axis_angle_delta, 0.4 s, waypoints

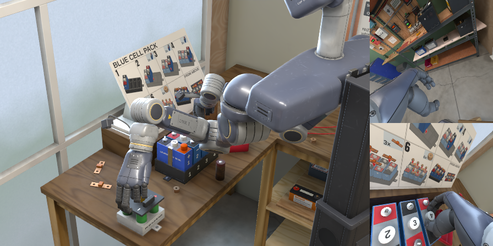R 543 -20 133, 1 0 -100, 88 -48 1, 23, tips 15 30 124, 24 67 125, 7 69 125, -10 43 56, -22 42 51. L 226 458 229, 0 0 -100, 62 -79 0, 34, tips 15 -22 124, 24 -71 125, 6 -72 125, -10 -40 66, -21 -39 60. Base. Camera -666 954 1085, 68 -51 -52, -60 -80 1

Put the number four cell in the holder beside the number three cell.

right position: 0.0 0.0 -0.4; rotation: -0.40 0.90 0.19 0.3; gripper: 4.2; thumb: 0.0 -1.3 0.0; index: 0.0 0.5 0.0; middle: 0.0 0.8 0.0; ring: 0.0 -0.1 0.8; little: 0.1 -0.2 0.7
left position: 0.0 -0.1 0.1; gripper: 3.5; thumb: -0.1 0.1 0.0; index: 0.0 0.0 0.0; middle: 0.0 0.0 0.1; ring: 0.0 0.0 0.0; little: -0.1 0.0 -0.1
base: 0.0 0.0 0.0
